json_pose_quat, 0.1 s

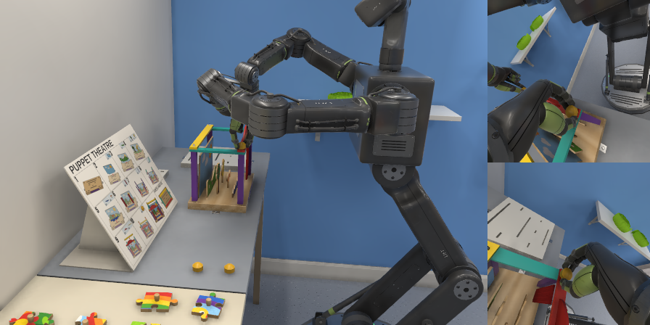R 443 -260 1025, 1 0 -100, -20 -98 0, 18, tips 15 30 124, 24 63 125, 6 64 124, -10 43 56, -22 41 51. L 443 12 1026, -1 0 -100, 68 73 -1, 18, tips 15 -30 124, 24 -63 125, 6 -64 125, -10 -43 56, -22 -42 51. Base. Camera 303 1310 1413, 10 -94 -32, -99 -11 2
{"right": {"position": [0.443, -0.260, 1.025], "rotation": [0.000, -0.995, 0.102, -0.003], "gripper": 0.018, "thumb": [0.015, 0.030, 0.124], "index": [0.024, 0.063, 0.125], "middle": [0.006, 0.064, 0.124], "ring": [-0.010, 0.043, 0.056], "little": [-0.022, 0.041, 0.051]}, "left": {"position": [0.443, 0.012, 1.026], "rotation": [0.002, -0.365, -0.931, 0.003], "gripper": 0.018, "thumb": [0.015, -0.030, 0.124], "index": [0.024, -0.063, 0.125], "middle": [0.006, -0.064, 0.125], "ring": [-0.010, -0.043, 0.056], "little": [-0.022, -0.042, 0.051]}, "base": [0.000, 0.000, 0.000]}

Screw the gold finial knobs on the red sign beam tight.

{"right": {"position": [0.442, -0.260, 1.026], "rotation": [0.000, -0.985, 0.171, -0.002], "gripper": 0.004, "thumb": [0.017, 0.045, 0.120], "index": [0.023, 0.055, 0.123], "middle": [0.006, 0.058, 0.122], "ring": [-0.011, 0.042, 0.056], "little": [-0.021, 0.041, 0.051]}, "left": {"position": [0.443, 0.011, 1.026], "rotation": [0.002, -0.433, -0.902, -0.002], "gripper": 0.004, "thumb": [0.015, -0.046, 0.119], "index": [0.023, -0.057, 0.123], "middle": [0.006, -0.056, 0.122], "ring": [-0.011, -0.043, 0.056]}}
